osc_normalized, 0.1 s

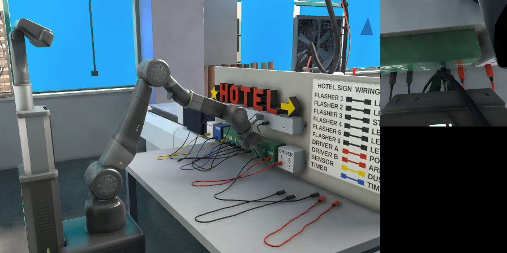R 714 -70 929, 57 0 -82, 0 -100 0, 12. Base. Camera -211 -1261 1383, 44 87 -21, 89 -45 -2

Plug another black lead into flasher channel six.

[0.000, 0.000, 0.000, 0.000, 0.000, 0.000, 0.50, 0.000, 0.000, 0.000]
